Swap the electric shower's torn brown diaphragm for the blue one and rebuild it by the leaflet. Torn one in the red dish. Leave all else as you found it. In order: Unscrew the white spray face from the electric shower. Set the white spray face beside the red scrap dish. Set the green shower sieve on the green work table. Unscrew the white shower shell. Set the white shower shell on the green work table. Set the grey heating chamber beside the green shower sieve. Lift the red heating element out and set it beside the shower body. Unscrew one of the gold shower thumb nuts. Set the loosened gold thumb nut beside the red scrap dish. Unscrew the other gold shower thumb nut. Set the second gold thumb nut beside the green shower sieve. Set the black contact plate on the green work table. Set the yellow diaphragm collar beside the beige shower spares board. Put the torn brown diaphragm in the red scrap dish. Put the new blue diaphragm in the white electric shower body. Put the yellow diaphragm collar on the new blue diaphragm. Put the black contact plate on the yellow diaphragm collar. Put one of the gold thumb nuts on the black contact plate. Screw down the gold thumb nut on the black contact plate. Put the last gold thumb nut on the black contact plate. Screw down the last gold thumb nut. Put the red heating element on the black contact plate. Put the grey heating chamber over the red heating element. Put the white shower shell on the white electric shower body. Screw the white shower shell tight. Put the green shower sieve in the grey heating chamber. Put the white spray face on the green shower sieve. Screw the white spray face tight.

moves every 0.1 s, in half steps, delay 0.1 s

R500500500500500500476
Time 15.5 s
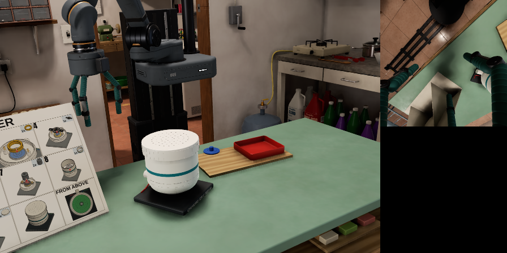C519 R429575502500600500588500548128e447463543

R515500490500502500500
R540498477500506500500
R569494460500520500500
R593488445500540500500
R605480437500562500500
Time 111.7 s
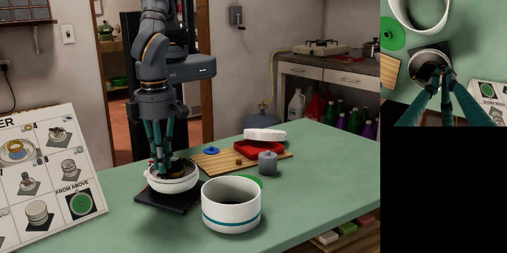C519 R480595455501600500509500400016e483494508

R500498500500390500500
R500498500500390500500
R500498500500390500500
R500498500500390500500
R500498500500390500500
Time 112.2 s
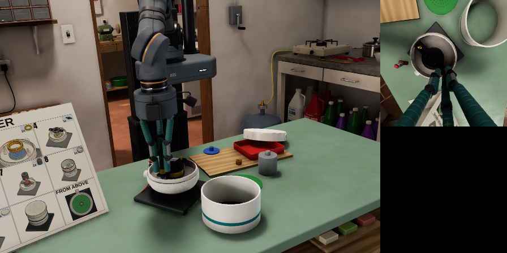C519 R480595455500600500586500449016e480493507

R500498500500390500500
R500498500500392500500
R500498500500392500500
R500498500500390500500
R500498500500390500500
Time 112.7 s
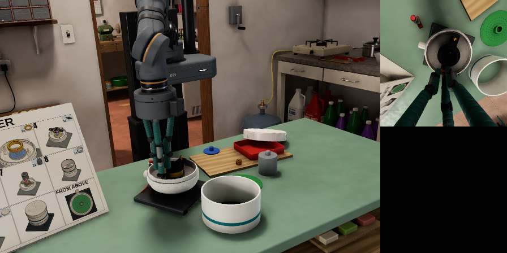C519 R480595455500600500587500549016e478493507

R500498500500390500500
R500498500500390500500
R500498500500390500500
R500498500500390500500
R500498500500390500500
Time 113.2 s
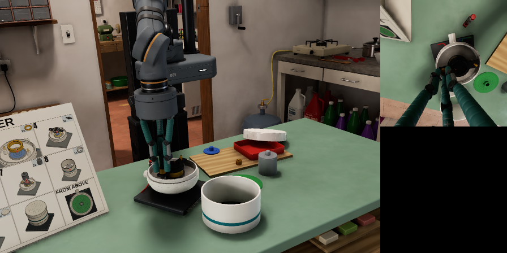C519 R480595455500600500490500599016e477494507

R500498500500392500500
R500498500500392500500
R500498500500398500500
R500498500500436500500
R498498501500478500500
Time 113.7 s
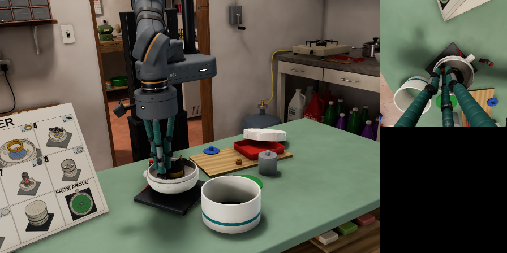C519 R480594455500600500412500548016e475495507

hold
hold
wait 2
R500498500500546500510
R500498500500592500508
R498498501500608500500
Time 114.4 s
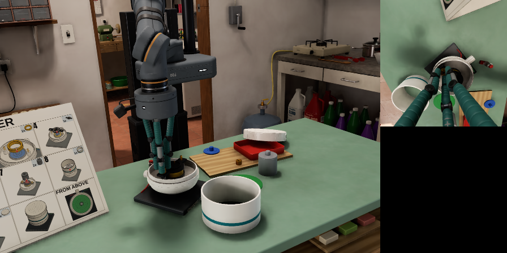C519 R480594455500600500417500556017e475494507

R501500502500610500500
R503502501500610500500
R500500500500610500500
R500500500500610500500
R500500500500610500500
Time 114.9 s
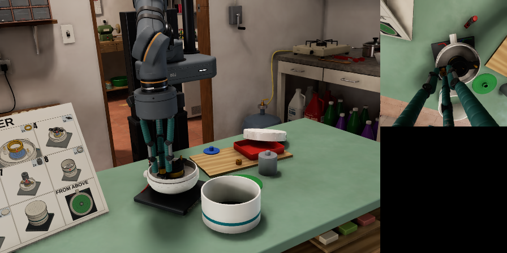C519 R480594455500600500496500600024e477493507

R500500500500610500500
R500500500500610500500
R501500502500608500500
R500500500500608500500
R500500500500610500500
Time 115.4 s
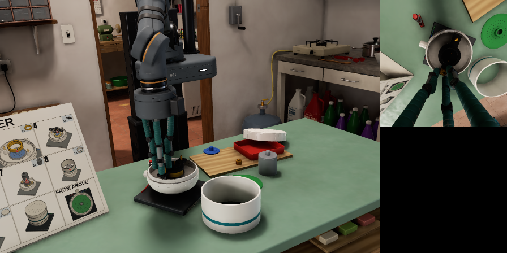C519 R480594455500600500590500544024e479493507

R500500500500610500500e502500499
R500500500500610500500
R500500500500610500500
R500500500500610500500
R502498499500610500500
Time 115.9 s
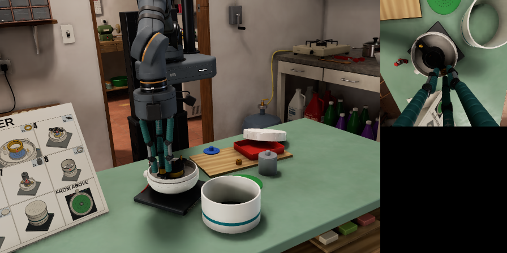C519 R480594455501600500588500453024e480493507

R500500500500608500500
R500500500501608502500
R500500500501610502500
R500500500498610501500
R499500503500608500500
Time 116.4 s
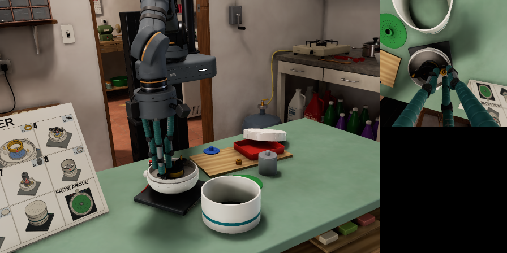C519 R480594455500600500493500400024e483494507

R501500502500608500500
R500500500501610502500
R499500498501610502500
R500500500500610500500
R500500500500602500485
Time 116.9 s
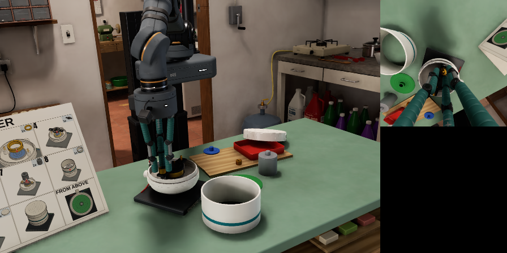C519 R480594455500600500410500456024e485496508

R500500500500562500500
R500500500501512502500
R500500500501454502500
R501500502500410500500
R499500503500392500500
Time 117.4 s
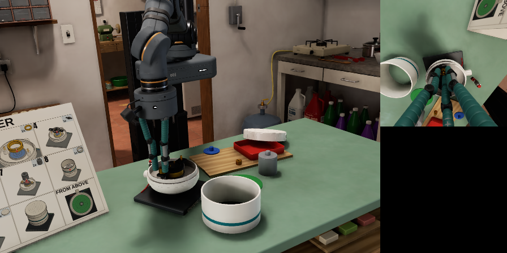C519 R480594455500600500401500488016e486497509

R499500503500390500500
R499500503500390500500
R499500503502390499500
R499500503502388499500
R498500501500390500500
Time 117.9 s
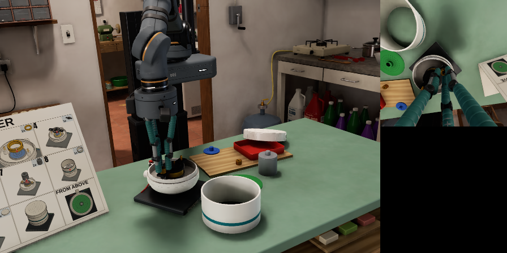C519 R481594455500600500459500409016e484495508

R498500501500390500500
R498500501500390500500
R498500501500390500500
R498500501500390500500
R500500500500390500500
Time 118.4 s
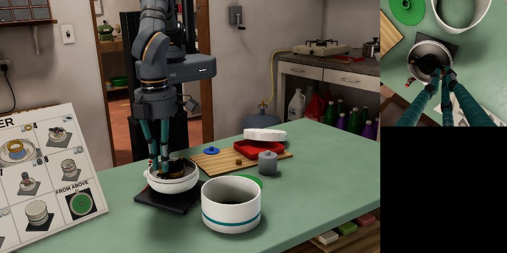C519 R481594455500600500551499414016e482493507

R500500500500390500500
R500500500500392500500
R500500500500390500500
R500500500500390500500
R500500500500390500500
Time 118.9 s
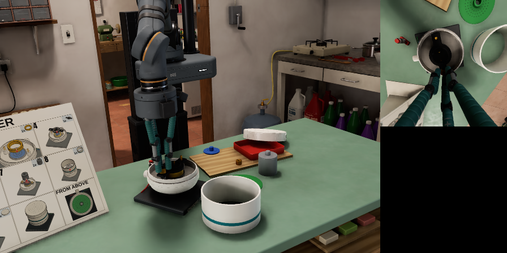C519 R480594455500600500599500511016e479493507

R500500500500390500500
R500500500500392500500
R500500500500392500500
R500500500500390500500
R500500500500390500500
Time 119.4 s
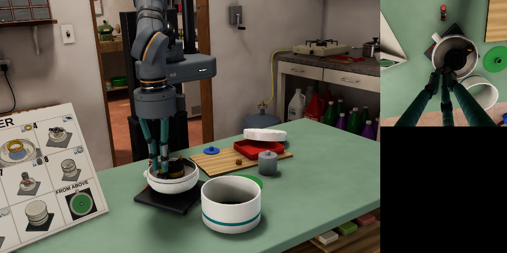C519 R480594455500600500540500591016e477493507

R500500500500390500500
R500500500500390500500
R500500500500390500500
R500500500500390500500
R500500500500398500500
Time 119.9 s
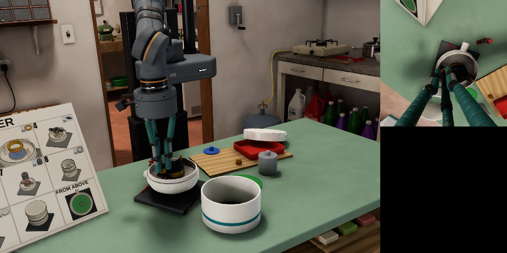C519 R480594455500600500441500580016e476494507

R500500500500438500500
R500500500500480500500
hold
R500500500500500500500
R500500500500508500510
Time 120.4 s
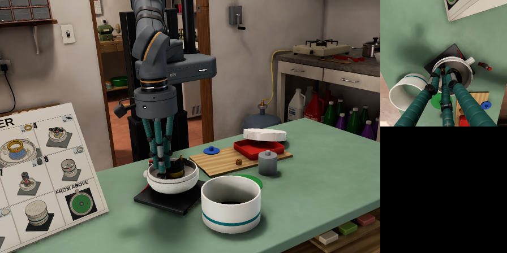C519 R480594455500600500410500543016e475495507

R500500500500546500507
R501500502500588500500
R501500502500606500500
R500500500500610500500
R499500498500610500500
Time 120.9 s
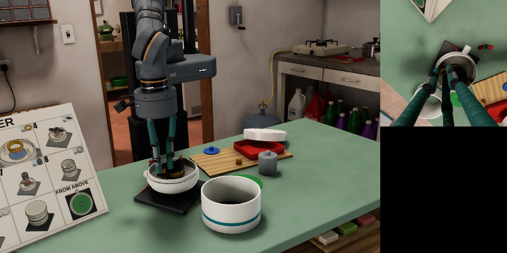C519 R480594455500600500446500584023e476494507

R500500500500610500500
R500500500500608500500
R500500500500608500500
R500500500501610502500e500502500
R500500500501610502500
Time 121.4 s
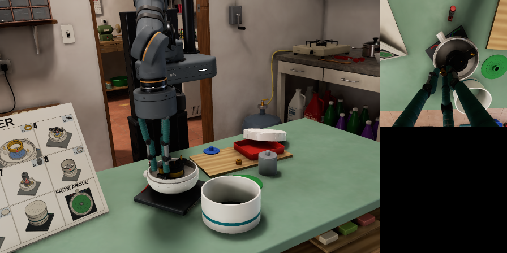C519 R480594455501600500545500589023e478493507

R498500501500610500500
R500500500500610500500
R502500499500610500500
R500500500498602501486
R498500501498562501500
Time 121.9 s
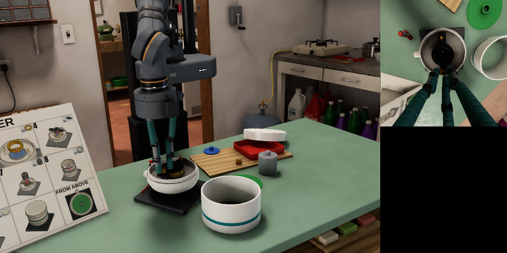C519 R481594455500600500600500505023e479493507

R500500500500512500500
R500500500500462500500
R500500500500424500500
R500500500500408500500
R500500500500406500500
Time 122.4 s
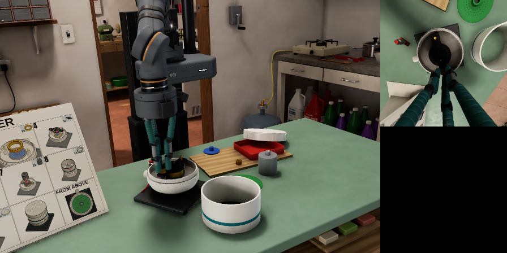C519 R480594455500600500600500507016e479493507

R500500500500408500500
R500500500500408500500
R500500500500406500500
R500500500500408500500
R500500500500408500500
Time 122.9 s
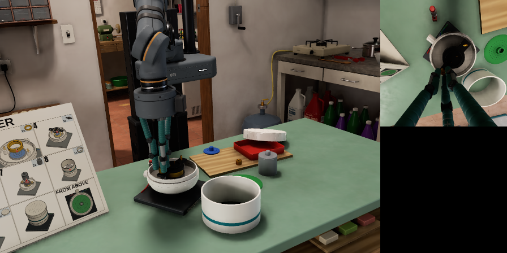C519 R480594455500600500557500582016e477493507

R500500500500406500500
R500500500500406500500
R500500500500406500500
R500500500500400500500
R500498500500394500500
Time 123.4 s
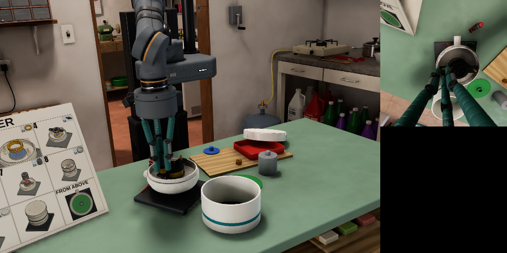C519 R480594455500600500481500598016e476494507

R498496501500392500500
R500496500500400500500
R500498500500438500500
R500500500500478500500
hold
